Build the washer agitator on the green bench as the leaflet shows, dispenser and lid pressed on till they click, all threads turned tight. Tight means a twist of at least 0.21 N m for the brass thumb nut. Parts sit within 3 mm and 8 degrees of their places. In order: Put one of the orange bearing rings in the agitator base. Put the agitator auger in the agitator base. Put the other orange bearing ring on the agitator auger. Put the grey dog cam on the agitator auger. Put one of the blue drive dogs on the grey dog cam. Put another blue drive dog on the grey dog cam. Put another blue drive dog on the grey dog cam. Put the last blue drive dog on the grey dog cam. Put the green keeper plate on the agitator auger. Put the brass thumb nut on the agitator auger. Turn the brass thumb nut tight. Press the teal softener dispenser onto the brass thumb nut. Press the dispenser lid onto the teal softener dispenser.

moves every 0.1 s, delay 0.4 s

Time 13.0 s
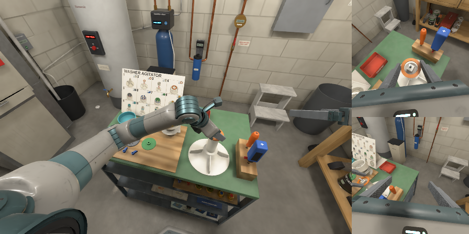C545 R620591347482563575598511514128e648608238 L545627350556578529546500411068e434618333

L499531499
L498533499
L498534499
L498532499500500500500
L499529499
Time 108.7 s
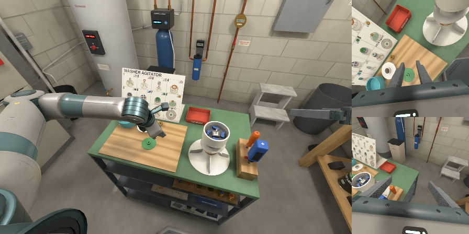C545 R620590347482563575598511515128e648608239 L475640361522587544565520427040e372580325

L491524502501493493500
L497513500501496497500
hold
L500501499
hold
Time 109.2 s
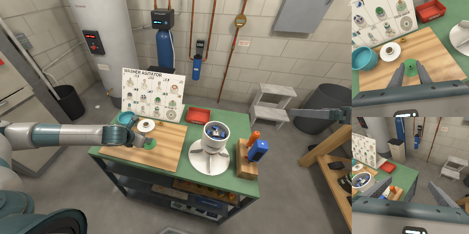C545 R620590347482563575598511515128e649608239 L460659365528579555589501454040e360587309

hold
hold
hold
L501499499
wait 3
L500502501
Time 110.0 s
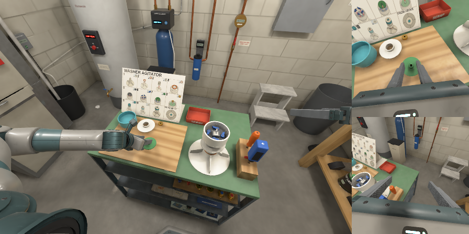C545 R620590347482563575598511514128e648608239 L459661365527578556590500456040e360588308

L501506502
L502512504
L503516506e507507505
L503516506
L503514505
L502509503
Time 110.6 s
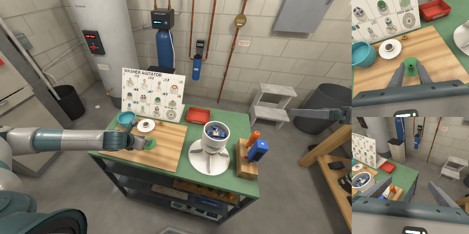C545 R620590347482563575598511514128e648608239 L460662366527578556590500456040e361589309

L501506501
hold
hold
hold
L500499500500500500460
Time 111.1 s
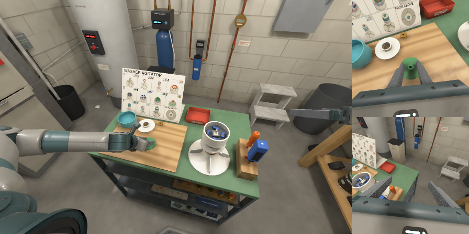C545 R620590347482563575598511514128e648608239 L461669368527578556590500456040e363592310

hold
hold
L499499499
hold
hold
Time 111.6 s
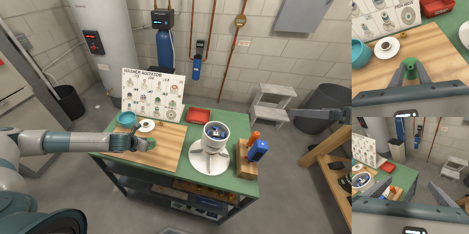C545 R620590347482563575598511514128e648608239 L461669368527578556590500456021e364592310

hold
L500495499
L500489499
L502477498500501500500
L507465497500503500500
L517452496499505500500e503481514
L529444493499508501500e510480523
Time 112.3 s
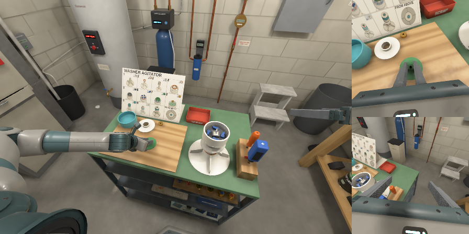C545 R620590347482563575598511514128e648608239 L461668368527578556590500456020e363592310

L542440490498511501500e520483531
L551440487498513501500e528485537
L558442486499514501500e536486542
L562444485499516501500e543486544
L565447484499517500500e549484544
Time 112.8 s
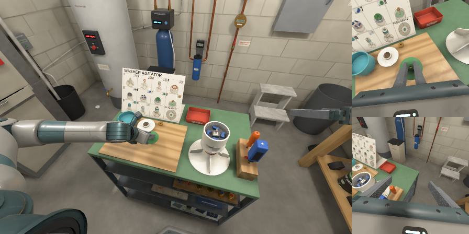C545 R620590347482563575598511514128e648608239 L470648366532579553586500448020e365585317

L567450484499517500500e552483543
L569454483500517499500e558482541
L571456483500517499500e562482538
L572460482501516499500e565482535
L573464482501515498500e566483530
